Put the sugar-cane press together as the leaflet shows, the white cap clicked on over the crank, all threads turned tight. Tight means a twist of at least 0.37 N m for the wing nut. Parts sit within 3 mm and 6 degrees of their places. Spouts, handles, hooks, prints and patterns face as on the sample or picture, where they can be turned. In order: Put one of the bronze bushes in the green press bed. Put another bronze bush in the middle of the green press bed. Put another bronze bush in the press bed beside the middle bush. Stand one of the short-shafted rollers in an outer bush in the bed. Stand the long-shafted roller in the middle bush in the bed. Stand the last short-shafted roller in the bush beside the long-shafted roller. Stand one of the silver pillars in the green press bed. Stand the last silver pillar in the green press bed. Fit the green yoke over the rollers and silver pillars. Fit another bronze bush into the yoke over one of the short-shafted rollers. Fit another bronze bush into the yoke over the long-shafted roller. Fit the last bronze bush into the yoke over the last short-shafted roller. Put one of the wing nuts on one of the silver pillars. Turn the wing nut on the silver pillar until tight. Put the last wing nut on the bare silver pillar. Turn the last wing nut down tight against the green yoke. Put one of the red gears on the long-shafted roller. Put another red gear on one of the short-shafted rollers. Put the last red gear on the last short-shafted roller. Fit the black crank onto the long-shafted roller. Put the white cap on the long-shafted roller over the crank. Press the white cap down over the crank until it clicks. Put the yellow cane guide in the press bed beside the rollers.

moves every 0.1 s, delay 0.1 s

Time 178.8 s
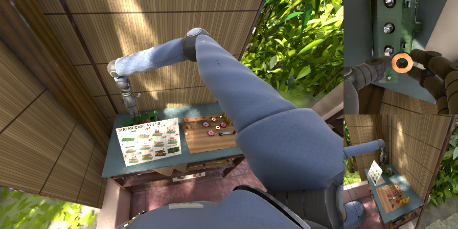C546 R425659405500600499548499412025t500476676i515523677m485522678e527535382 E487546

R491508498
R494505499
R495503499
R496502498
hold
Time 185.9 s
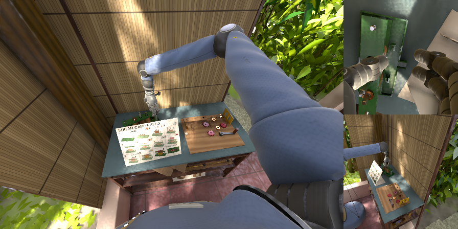C546 R465662414500600500559501420039t500468677i515530678m485530678e559532384 E487546

R551512498499496500500e544502496
R552512498499496500500
R552512498500496499500
R552512497500496499500
R552512497500497500500
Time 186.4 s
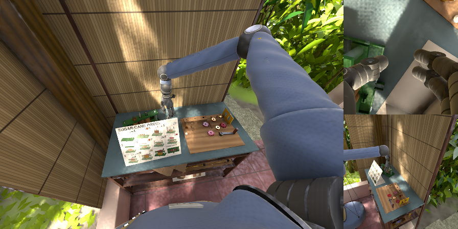C546 R494669413500600500566500425039t500468677i515530678m485530678e583532382 E487546

R553512497500497500500e543506489
R553512497500496499500e540503488
R551511497500496499500e538503487
R552512497500496499500e540505485
R552511498500495500500e539508484
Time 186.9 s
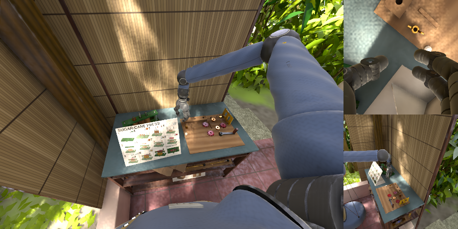C546 R522677412500600500571500429039t500468677i515530678m485530678e606535375 E487546

R552511498500495500500e544516481
R552512497500496500500e544522479
R552513497500496500500e543525477
R552511497500496499500e543523475
R553511497500496499500
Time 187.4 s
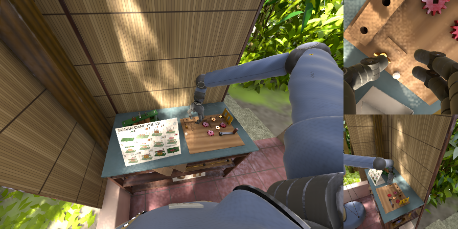C546 R551684412500600500577500436039t500468677i515530678m485530678e630542364 E487546

R552511498500496499500
R551512497500495500500
R551511497500496500500e533516473
R551511497500497499500e530519474
R550512497500497499500e525513477
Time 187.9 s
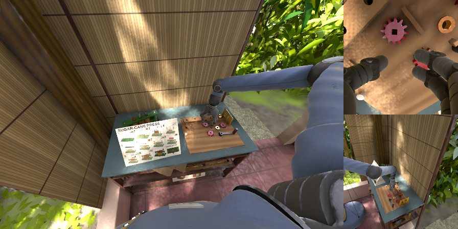C546 R579691411500600499581500442039t500468677i515530678m485530678e649550350 E487546

R543510498501497500500e520505481
R536509498501497500500
R526508498500497499500
R517508498500498499500
R511505499
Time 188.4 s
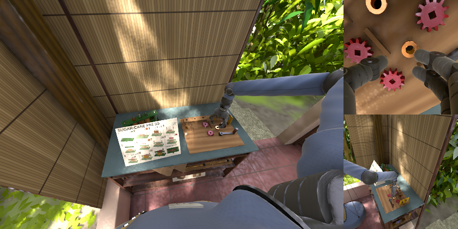C546 R600698411500600500585500447040t500468677i515530678m485530678e659554340 E487546

R508503499500499500500
R505501499
R502500498501499500500
R500499498
hold
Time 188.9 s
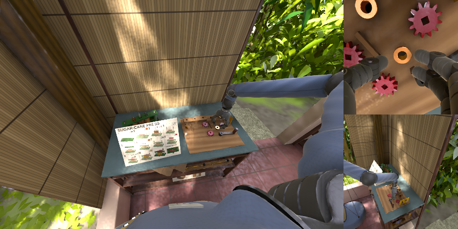C546 R603699410500600500586500448040t500468677i515530678m485530678e660554338 E487546

hold
R499501500
R500504500
R500509499499500499500
R500513499
R499513499
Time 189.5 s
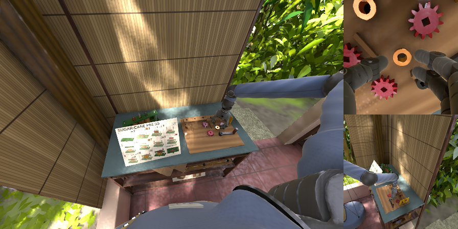C546 R603702411500600500586500448040t500468677i515530678m485530678e659555339 E487546

R500510498
R499506498
R499504498
R499501499
hold
